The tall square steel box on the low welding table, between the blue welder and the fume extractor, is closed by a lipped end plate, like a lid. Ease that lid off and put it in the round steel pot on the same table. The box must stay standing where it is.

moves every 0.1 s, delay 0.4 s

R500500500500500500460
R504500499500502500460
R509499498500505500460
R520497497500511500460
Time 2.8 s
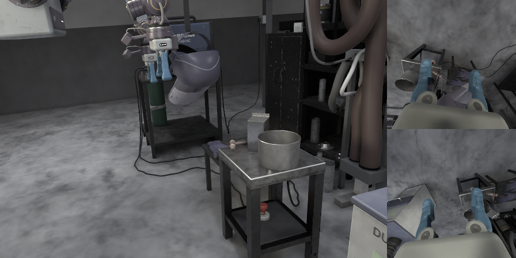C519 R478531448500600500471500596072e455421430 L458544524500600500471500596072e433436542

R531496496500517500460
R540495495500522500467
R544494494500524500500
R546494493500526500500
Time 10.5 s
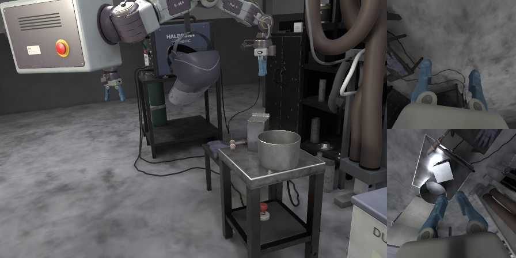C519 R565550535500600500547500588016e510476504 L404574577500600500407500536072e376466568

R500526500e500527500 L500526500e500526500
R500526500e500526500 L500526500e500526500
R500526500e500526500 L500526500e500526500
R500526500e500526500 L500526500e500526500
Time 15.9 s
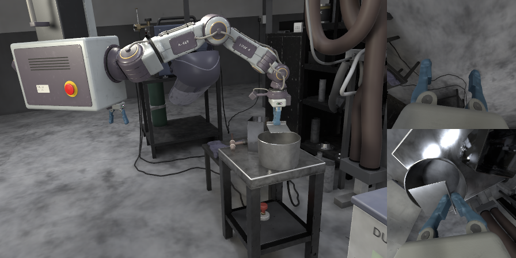C519 R570589504500600503506497600000e517502487 L404599577500600500407500536072e375491568

R500509499
R500519497
R500532495
R500542495500499500500
R500548495
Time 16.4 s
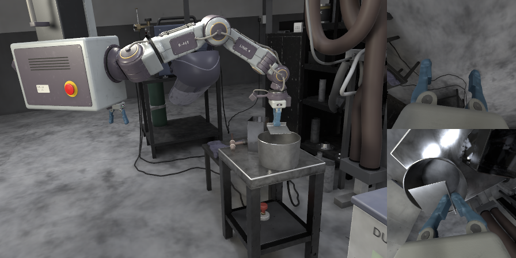C519 R570590504500600503506497600000e517503487 L404599577500600500407500536072e375491568

R500550495
R500545496
R500539496
R500531497
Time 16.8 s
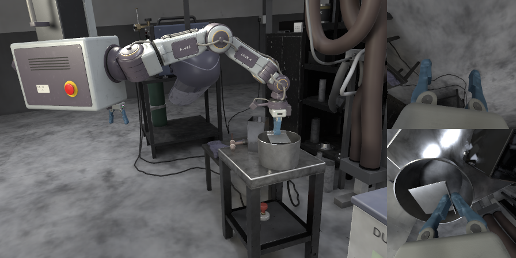C519 R570602503499600502505498600000e519512488 L404599577500600500407500536072e375491568

R500525498499500500500
R500519499
R500515499498500500500
hold
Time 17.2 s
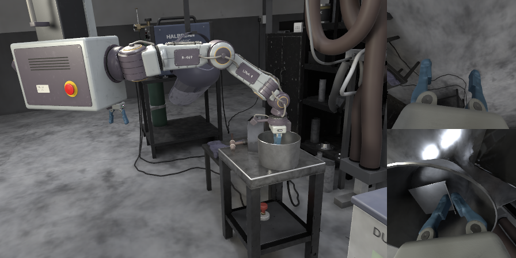C519 R570615502500600502505498600000e519523488 L404599577500600500407500536072e375491568

R500505500
hold
hold
hold
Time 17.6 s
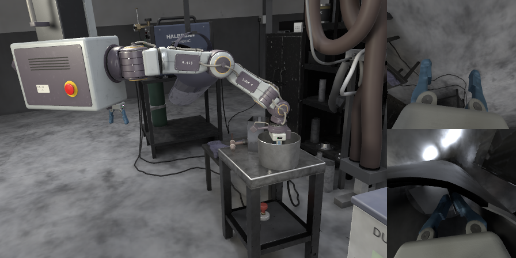C519 R570620501499600501505499600000e519529489 L404599577500600500407500536072e375491568

R500500500500500500510
hold
hold
hold
hold
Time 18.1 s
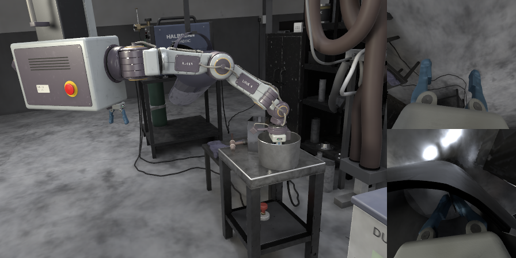C519 R570621501500600501505499600000e519530489 L404599577500600500407500536072e375491568

hold
R500499500
R500491500
R500480499500500500534
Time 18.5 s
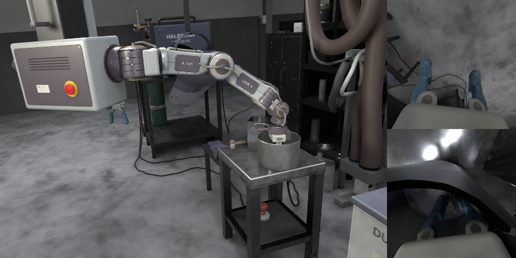C519 R570621501500600501505499600016e519530489 L404599577500600500407500536072e375491568

R501463497
R500448496
R500438494
R499434494
R495433493
